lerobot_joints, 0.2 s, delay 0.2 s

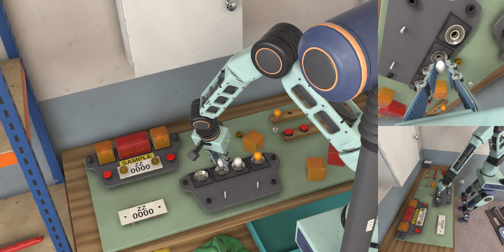R joints -39 41 -3 105 -34 35 110, 497 218 99, 27 -24 -93, 70 71 2, 23. Torso joints 427. Base. Camera -565 561 1187, 74 -18 -64, -30 -95 -8
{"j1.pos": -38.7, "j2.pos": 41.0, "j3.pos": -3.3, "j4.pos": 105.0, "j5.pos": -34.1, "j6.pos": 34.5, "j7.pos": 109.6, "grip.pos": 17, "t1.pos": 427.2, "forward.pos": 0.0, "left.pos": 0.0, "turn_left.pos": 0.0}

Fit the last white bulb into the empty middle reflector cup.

{"j1.pos": -40.6, "j2.pos": 43.3, "j3.pos": -5.4, "j4.pos": 105.7, "j5.pos": -35.7, "j6.pos": 31.2, "j7.pos": 112.7, "grip.pos": 10, "t1.pos": 427.2, "forward.pos": 0.0, "left.pos": -0.2, "turn_left.pos": 0.0}
